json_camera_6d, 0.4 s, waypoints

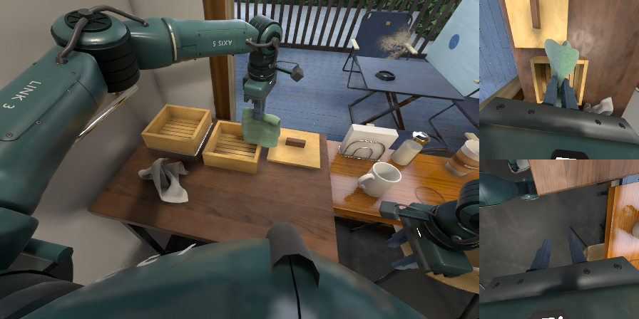R 336 202 414, -1 66 75, 18 -73 65, 34. L 58 -134 572, 4 61 79, -44 72 -53, 10. Base. Head 11 49. Camera 535, 0 -66 -75
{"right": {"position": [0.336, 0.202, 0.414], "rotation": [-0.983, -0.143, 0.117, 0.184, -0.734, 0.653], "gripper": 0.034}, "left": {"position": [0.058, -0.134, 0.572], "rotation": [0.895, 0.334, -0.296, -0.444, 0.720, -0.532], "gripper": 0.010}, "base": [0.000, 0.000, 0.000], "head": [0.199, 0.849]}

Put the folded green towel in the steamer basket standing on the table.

{"right": {"position": [0.336, 0.202, 0.414], "rotation": [-0.983, -0.143, 0.117, 0.184, -0.734, 0.653], "gripper": 0.034}, "left": {"position": [0.002, -0.168, 0.628], "rotation": [0.968, 0.189, -0.163, -0.249, 0.768, -0.590], "gripper": 0.006}, "base": [0.000, 0.000, 0.000], "head": [0.201, 0.848]}
